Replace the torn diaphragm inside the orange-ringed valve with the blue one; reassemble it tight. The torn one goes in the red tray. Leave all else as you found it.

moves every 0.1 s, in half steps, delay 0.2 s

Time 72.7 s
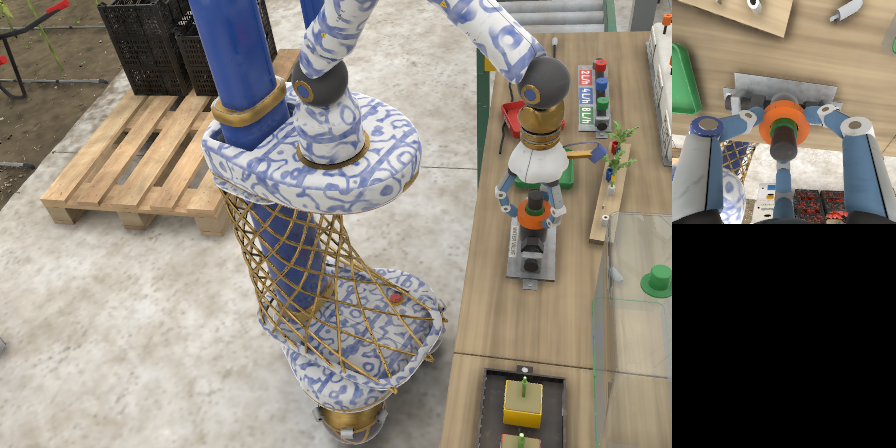C543 R555702454500600500426500433050t500468646i528517646m470516646e504599504

R499500499501608501500
R499500499500608500500t500525490i468483483m533483483
R499498499500608500500t500509497i488494496m512494496e510502513
R499500499501598501500t500499500i500500501m500499500
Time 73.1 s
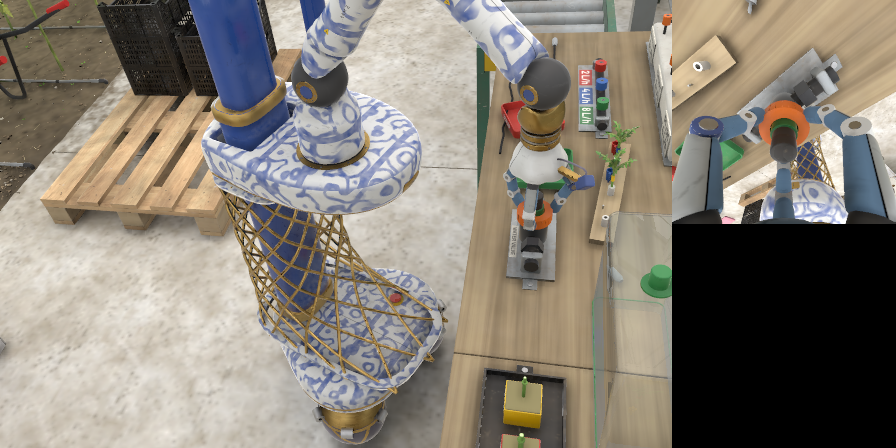C543 R555702453500600500400500510050t500468646i528517646m471517646e507600507

R500500500500560500500t500499500i501501500m499500500
R500498500500520500500t500498500i501501500m499500500
Rt500498500i501501500m499500500
R500500500500494500500t500494500i505503500m496502500
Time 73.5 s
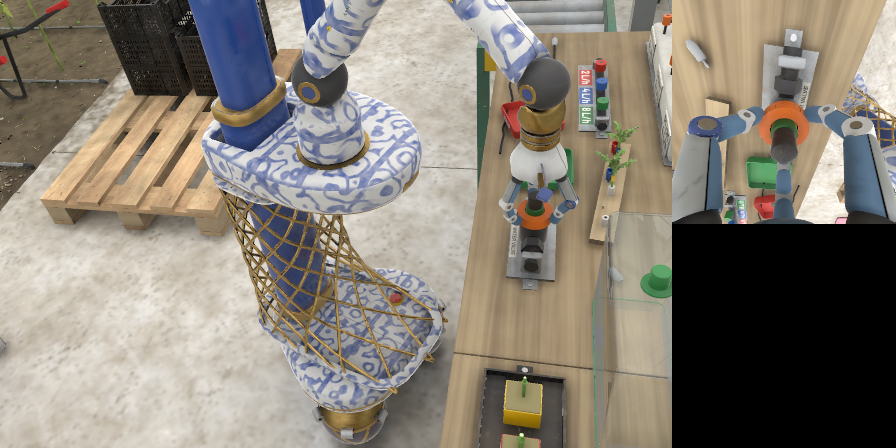C543 R555702453500600500422500562055t500465646i531518647m468518646e509600509

R499500501500454500500t500493501i507504500m494503500
R500500500499412499500i506503500m495503500
R500500500499396499500i503502500m497502500
R500500500500394500500m500501500
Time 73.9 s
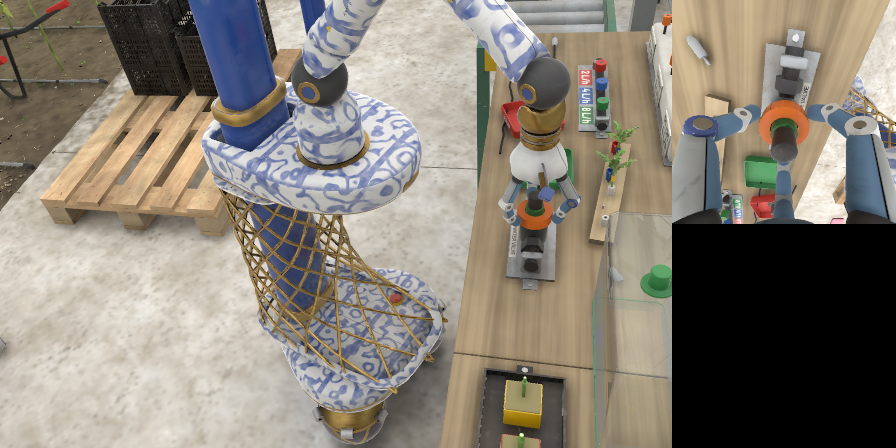C543 R555702453500600500409500542066t500459646i535521647m464520646e507600507

R500500500500392500500
R500500500499394499500
R500498500499394499500
R500498500500392500500
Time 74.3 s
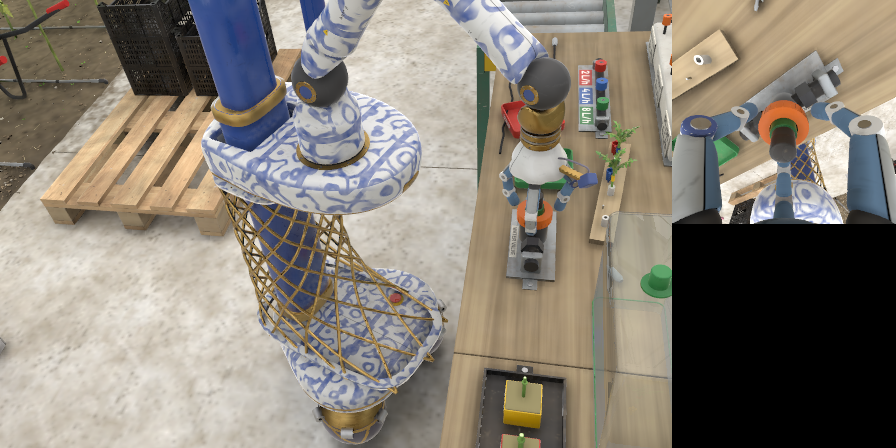C543 R555702453500600500408500462069t500458647i537522647m463521646e504599504

R500500500499392501500
R500500500500392500500
R500498500500392500500
R500500500500392500500e482500479
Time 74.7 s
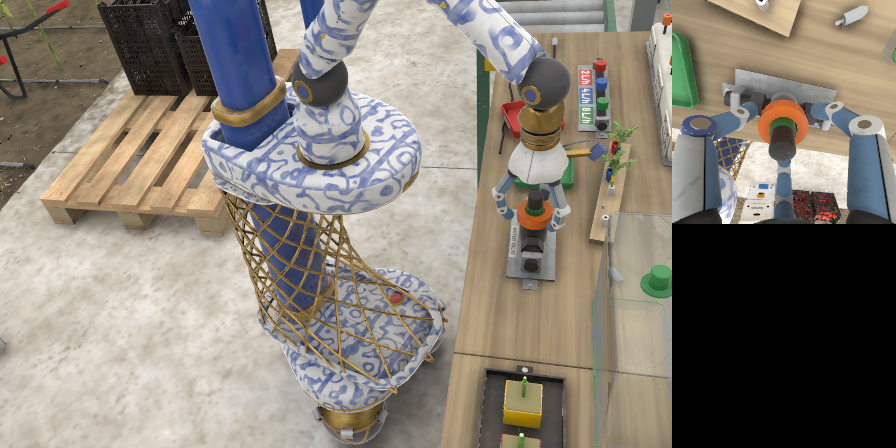C543 R555702454500600500466500406069t500458647i537522647m463521646e501599501

R500500500500392500500
R499500499500394500500
R500500500500394500500
R500500500500394500500
